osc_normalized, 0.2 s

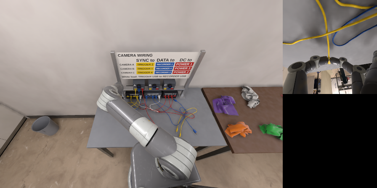R 517 277 49, -50 6 -86, -33 -94 13, 4, tips 0 -17 159, 30 127 155, 0 10 160, -30 126 155. Base. Camera 15 146 988, 61 -9 -79, -14 -99 0

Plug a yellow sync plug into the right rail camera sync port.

[-0.074, -0.074, 0.194, -0.057, 0.006, 0.308, 1.00, 0.000, 0.000, 0.000, 0.000, 0.000, 0.000, 0.000, 0.000, 0.000, 0.000, 0.000, 0.000, 0.000, 0.000, 0.000]
